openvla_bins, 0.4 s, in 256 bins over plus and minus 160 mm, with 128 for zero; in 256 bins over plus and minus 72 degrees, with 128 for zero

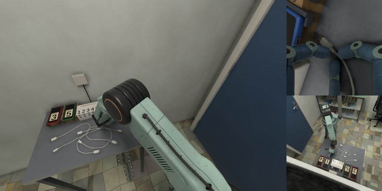R -248 165 840, -10 18 98, 13 98 -17, 16, tips 0 -16 133, 14 7 132, -14 8 133. Base. Camera 713, 0 -71 -70

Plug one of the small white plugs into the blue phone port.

128 128 129 128 128 128 7 128 134 128 124 125 128 133 125 128 128 128 128
